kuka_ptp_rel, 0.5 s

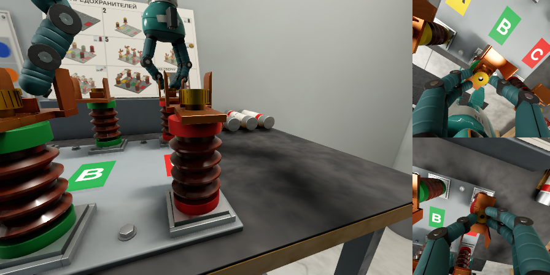R joints 121 56 -76 82 -79 96 -46, 572 -146 153, 1 -1 -100, 17 -99 1, 13, tips 0 -15 144, 12 15 145, -12 16 146. L joints 137 54 -84 123 -65 80 27, 350 37 152, -1 0 -100, 36 -93 0, 29, tips 0 24 146, 12 -23 147, -12 -22 147. Torso joints 392. Base. Camera 180 -43 143, 85 -44 -29, -46 -89 0

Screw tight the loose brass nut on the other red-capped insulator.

R: PTP_REL {A1 0.41, A2 -0.05, A3 0.46, A4 -0.52, A5 0.55, A6 0.71, A7 -13.40}
R: GRIP(29.5)
R: SET_thumb({thumb_x 0.0, thumb_y -11.6, thumb_z 2.5})
R: SET_index({index_x 0.0, index_y 8.5, index_z 1.1})
R: SET_middle({middle_x 0.0, middle_y 9.7, middle_z 1.7})
L: GRIP(29.9)
